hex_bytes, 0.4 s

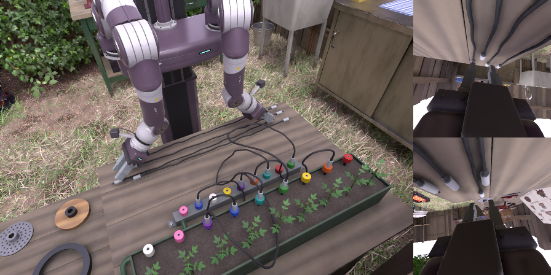R -340 658 514, -66 68 -32, 44 0 -90, 30. L 203 658 776, 66 68 32, -43 -1 90, 31. Base. Camera 706, -5 70 71, 100 6 0

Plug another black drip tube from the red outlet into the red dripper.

889828940800800800C4188B7EA927800800800CC2800800800
